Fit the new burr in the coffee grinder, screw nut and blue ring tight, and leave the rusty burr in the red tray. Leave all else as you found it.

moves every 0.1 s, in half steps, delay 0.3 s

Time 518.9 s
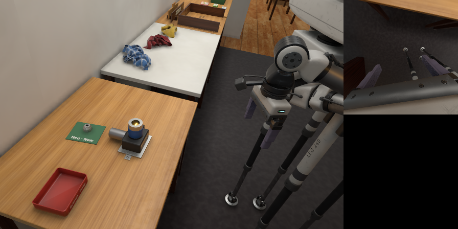C539 R573606368500600500486500599110e657577351

B539514501
B526509500
B511504500
hold
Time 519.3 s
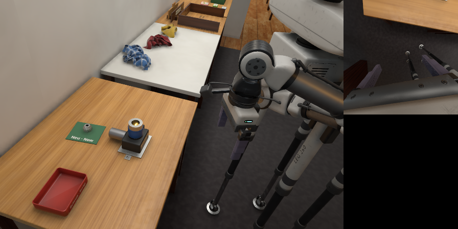C539 R549607355501600500486500599110e631577338

hold
hold
hold
hold
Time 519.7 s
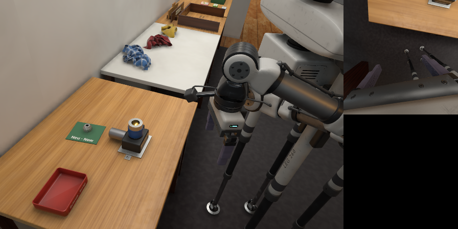C539 R545606353501600500486500599110e628577337

hold
R492502509500512500500e497486504
R483506517500530500500e491476505
R468508533500556500500e476466500
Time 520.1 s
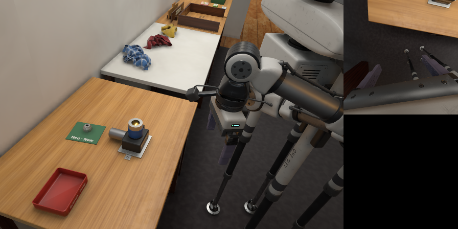C539 R545606353500600500486500599110e629577337

R455512547500576502500e450482485
R447514558500590502500e424506468
R444516561500596500500e407524461
R442516561500598500500e407506473
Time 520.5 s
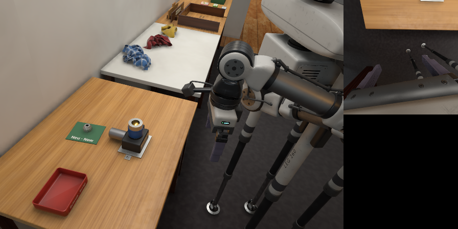C539 R540608358500600500516500599110e623572336

R442516561500598500500e411494484
R442514561500598500500e404506483
R442516561500598500500e391526483
R442518561500598502500e401510495
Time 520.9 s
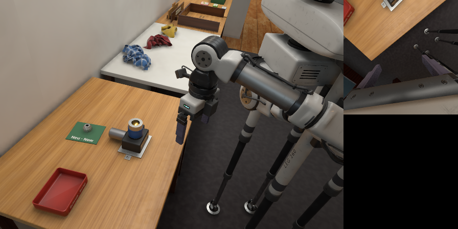C539 R530611370500600500570500571110e608574331

R444516561500598502500e410496506
R444516561500598500500e405508508
R442518561500598500500e397526510
R442520561502598500500e407512518
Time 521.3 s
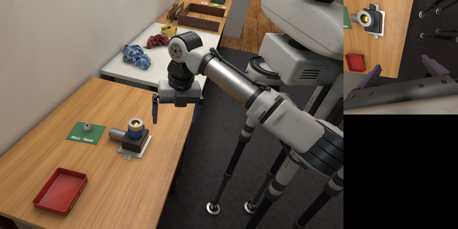C539 R517614383500600500600500506110e587576329

R445522559502596502500e419502524
R447526558500596502500e418512526
R447532556500598502500e414534527
R448542554500598500500e418546528
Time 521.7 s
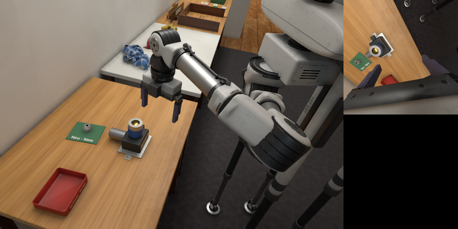C539 R505618396501600500579499438110e566578331

R452548550500598500500e428552526
R462554540500594502500e445550523
R472558530500586502500e460548517
R485548516500564502500e481538507
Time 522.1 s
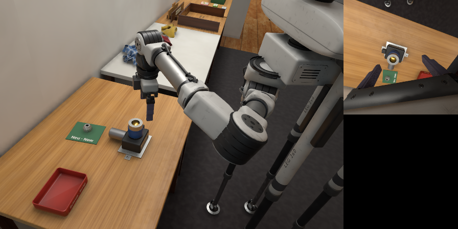C539 R494625408501600500518500402110e548583338

R493532507502540500500e494524501
R500516502502518500500
hold
R500500498
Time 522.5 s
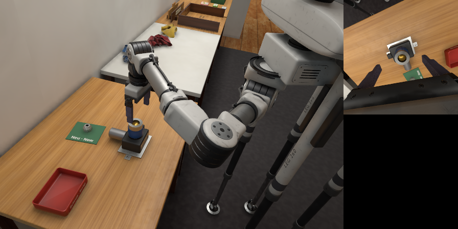C539 R488636414500600499459500409110e538593341

hold
R498502500500500500462
R494510501500504500500
R490522500498510500500
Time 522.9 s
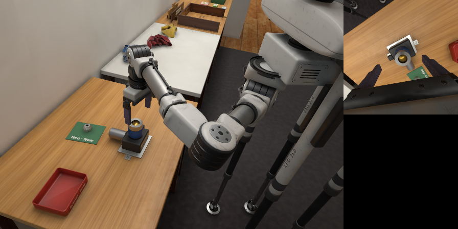C539 R488638414500600500451500413110e539595341

R488542498498518500500
R490558498500526500500
R494564499500528500500
R496560499500528502500e503526496
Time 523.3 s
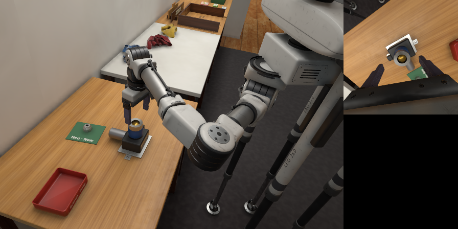C539 R487641414500600500448500414087e538596342

R498546500500522502500
R500532500500514500500
R502516500
hold
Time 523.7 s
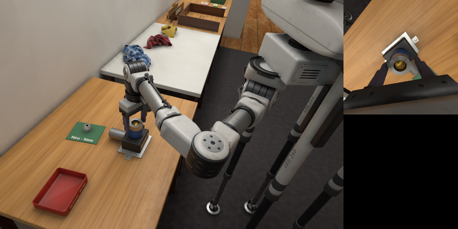C539 R485654414500600500433500426072e537603342

hold
R500500502502500500460
R500500502502500500460
R500500500500500502460
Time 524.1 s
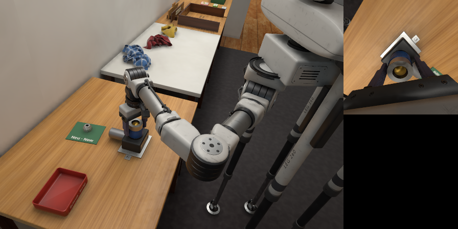C539 R485658414500600500428500430072e538605341

hold
R500500500500500500500
R500500502500500500460
R498500500500500500490
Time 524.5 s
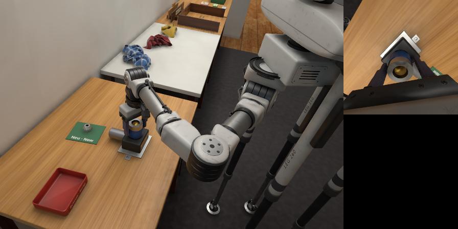C539 R485658414499600500428499431062e538605341

R498500500500500500490
R498500500500500500490
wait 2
R498500500500484500500
R498500500500464500500
R498500500500432500500
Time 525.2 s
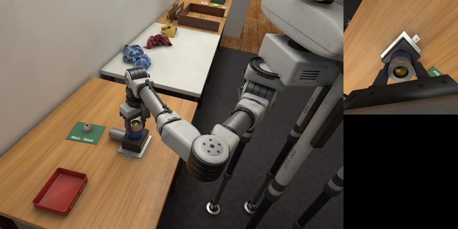C539 R485658415499600500428500431057e538605341

R498500500500406498500e498498502
R498500500502394498500
R498500500502392498500e500496500
R498500500502392500500
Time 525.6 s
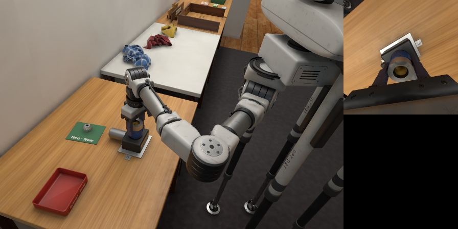C539 R485658415499600500456500410057e538606341

R498500500502392500500
R498500500504392501500e505504497
R498500500504394501500
R498500500504394501500
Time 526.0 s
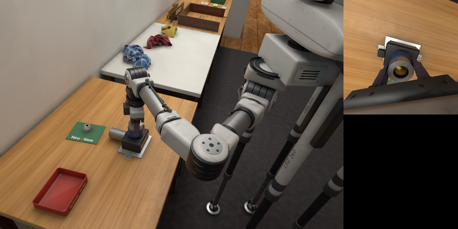C539 R485658415500600499541499409057e537605342

R498500500504392501500e505504497
R498500498504392503500
R498500498504392503500e504502499
R498500498502394502500
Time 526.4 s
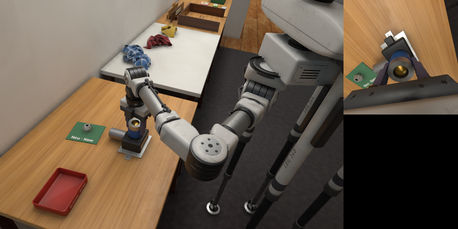C539 R485658415501600499593499464057e537606342

R498500498502394502500e505498497
R498500498502394502500
R498500498502392502500
R498500498502392502500e505502497
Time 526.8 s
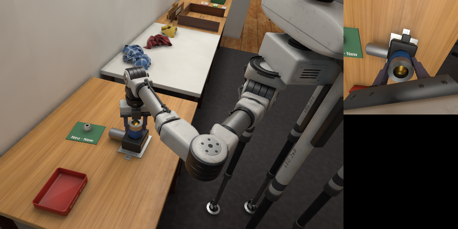C539 R485658415501600499595499530057e537606342

R498500498502394502500
R498500498502394502500
R498500498500394502500e502502498
R498500498500394502500
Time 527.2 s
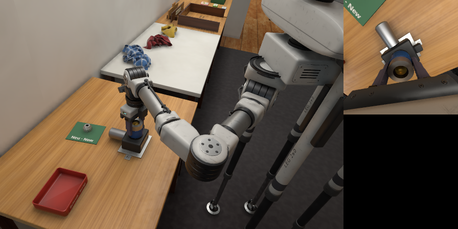C539 R485658415501600500537500593057e537606342

R498500498500394502500e502498498
R498500500500394502500
R498500500500392502500e503496496
R498500500500392500500
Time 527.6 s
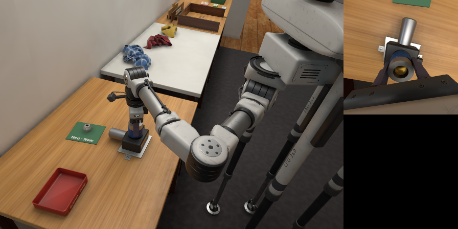C539 R485658415500600500470500596057e537607342

R498500500502394500500e502498498
R498500500502394500500
R498500500502396500510
R498500500502410500500e502498498
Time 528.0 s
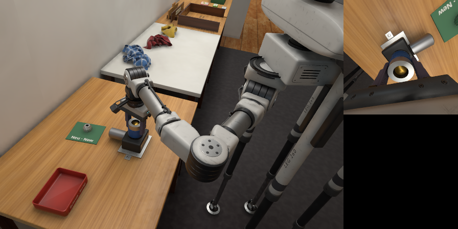C539 R485657415500600500411500546057e538607342

R498500500502428500500
R498500500502458500500
hold
R500500500500498500500
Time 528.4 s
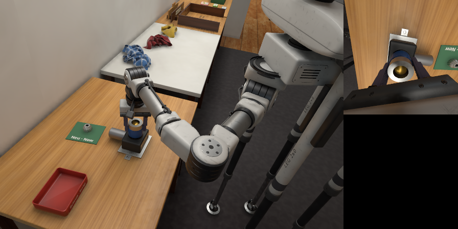C539 R485657414500600500402500479065e538606342

hold
hold
hold
R502500500500516500500
R502498500500536500500
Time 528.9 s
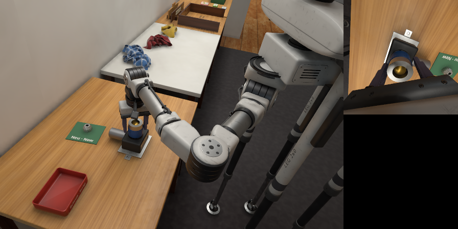C539 R485657414500600500406500467067e538606341

R500498500498566502500
R500500500498592502500e500498500
R500502502500604500500
R500502500500606500500e500494500
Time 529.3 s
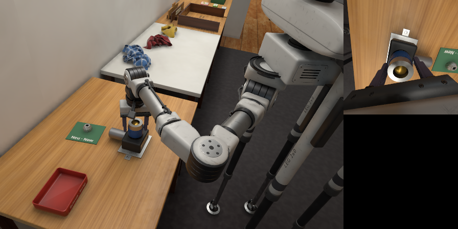C539 R485657414500600500401500484067e538607341

R500500500500606500500
R500498500498606500500
R500498500498606500500e498498502
R500502500498606500500
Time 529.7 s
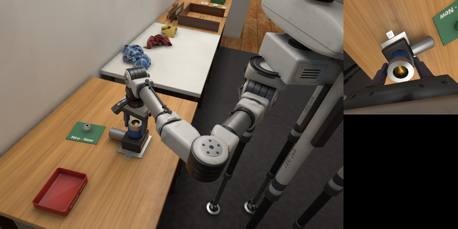C539 R485658414500600500417500556067e538606341

R500500500500606500500e500496500
R500500500500606500500
R500500498500606502500e505496497
R500500500500606502500
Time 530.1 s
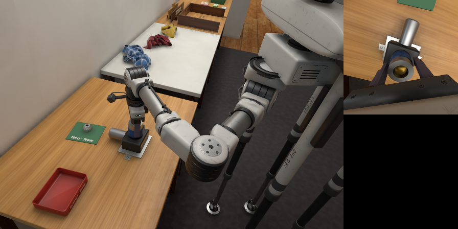C539 R485657415500600500491500600067e538606342

R500500500498606500500
R500502500498606500500e498502502
R500500500500606500500
R500498500500606500500e503496496
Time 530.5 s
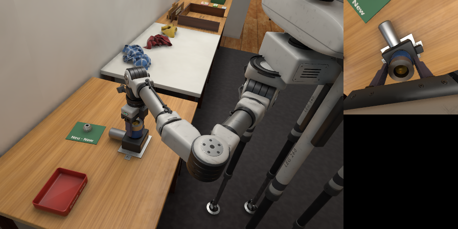C539 R485657415500600500564500577067e538606341

R500498500500606502500
R500500500498606502500
R500500500498606500500e498496502
R500500500498606500500
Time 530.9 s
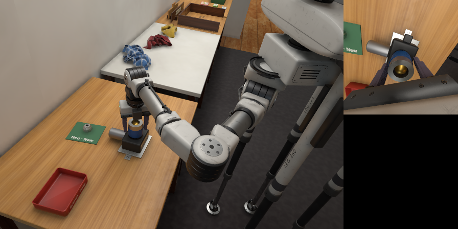C539 R485657414500600500600500510067e538606341

R500500500500606500500e500494500
R500502500500606500500
R500500500500606500500
R500500500500606500500e500502500
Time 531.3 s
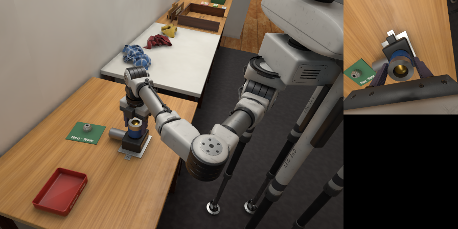C539 R485657415500600500583500445067e538605342

R500500500500606502500
R500500500500606502500e502494498
R500500500500606500500
R500500500498602500500
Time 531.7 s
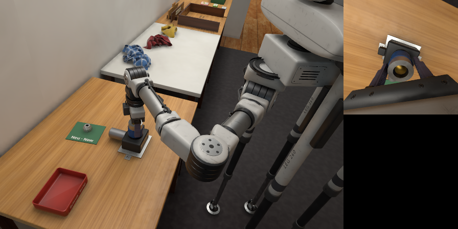C539 R485657415500600500511500401067e538606341

R500500500500590500500e500502500
R500500500500572500460
R500500500500544500460
R500500500500514500460
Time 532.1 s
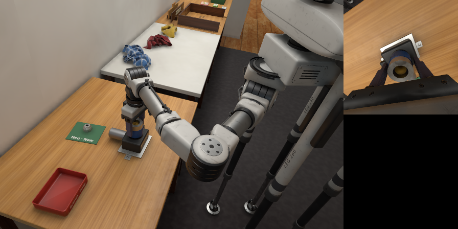C539 R485657415500600500448500415067e538606341

R500500500500474500500
R500500500500440500490e500494500
R500500500500414500490
R500500500500398500490
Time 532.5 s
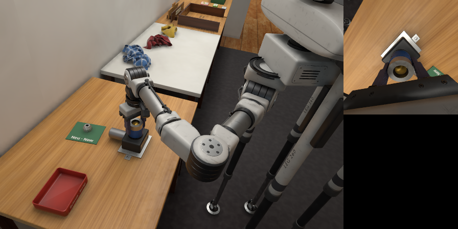C539 R485657415500600500429500430057e538606341

R500500500500390500500e500502500
R500500500500388500500e498496502
R500500500502388500500
R500500500502388500500e502500498
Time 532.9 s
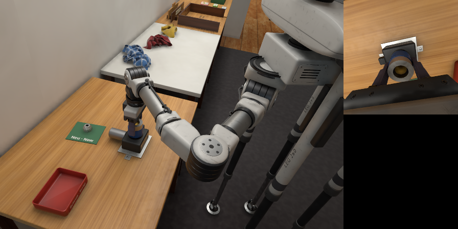C539 R485657415500600500486500401057e538606341

R500500500502388500500
R500500500502386500500e502500498
R500500500502388500500
R500500500502388500500e505500495
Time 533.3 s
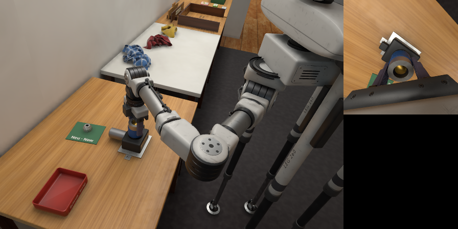C539 R485657415500600499571500430057e537605342

R500500500502388500500
R500500500502388502500
R500500500502388502500e505502497
R498500500502388502500
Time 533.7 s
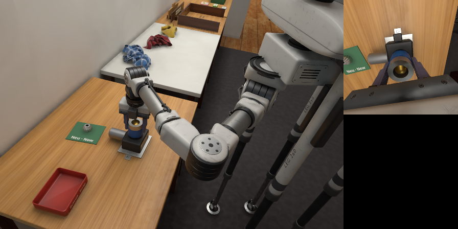C539 R485657415500600499600500494057e537605342

R498500500502388502500e502498498
R498500500502388502500
R498500500502388502500e505502497
R498500500502388502500
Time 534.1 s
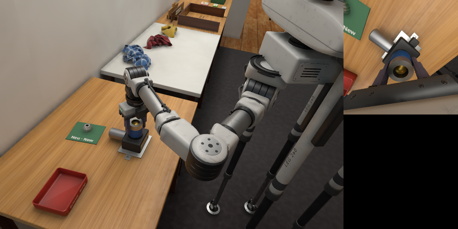C539 R485657415501600499565500576057e537605342

R498500500502388502500e505500497
R498500500502386502500
R498500500502388502500e502494498
R498500500500388502500
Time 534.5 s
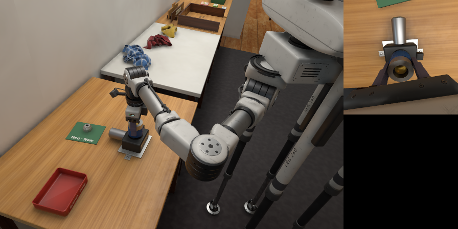C539 R485657415501600500488500599057e537606342

R498500500500388502500
R498500500500388502500e502504498
R498500500500388502500
R498500500500390502510e500496500
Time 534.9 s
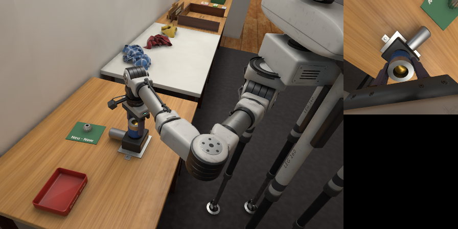C539 R485657415501600500419501558057e537606342

R498500500500406502500
R498500500500426502500
R500500500500458502500
hold
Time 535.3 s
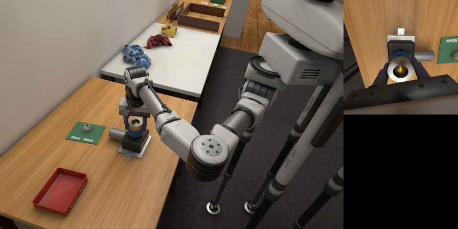C539 R485657415500600500401500485060e537606342

R500500498500498500500
hold
R500500500
hold
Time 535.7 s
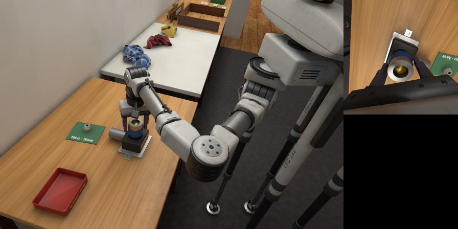C539 R485657415500600500406500467067e538606341

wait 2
R500500500500516500500
R500500500500536500500e500492500
R500500500500566500500
R500500500500590500500
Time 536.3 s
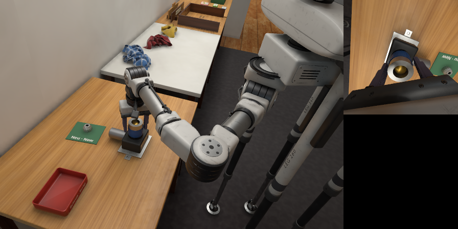C539 R485657415500600500405500468067e538606341

R500502500500602500500e500500500
R500500500498606502500
R500500500498608502500
R500500500500606500500e500496500
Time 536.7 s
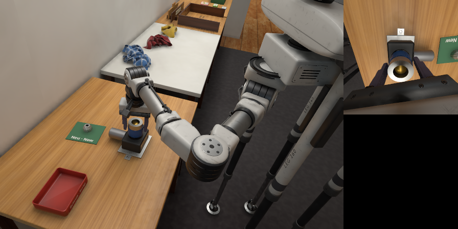C539 R485657415500600500401500511067e538606341

R500500500500606500500
R500500500498606500500
R500500500498606500500e498498502
R500500500500606500500
